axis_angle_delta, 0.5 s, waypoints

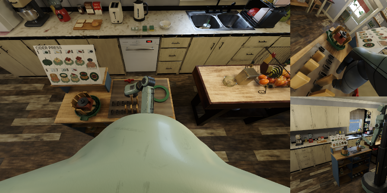R 541 129 968, 17 6 -98, 1 100 6, 9, tips 19 36 148, 21 76 150, 8 52 89, -14 48 79. Base. Camera 96 2 1743, 50 1 -87, 3 -100 0

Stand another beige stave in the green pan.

position: 0.0 0.0 -2.2; rotation: 0.08 -0.93 -0.36 0.1; gripper: 0.9; thumb: 0.0 0.0 0.0; index: 0.0 0.0 0.0; middle: 0.0 0.0 0.0; ring: 0.0 0.0 0.0
base: 0.0 0.0 0.1
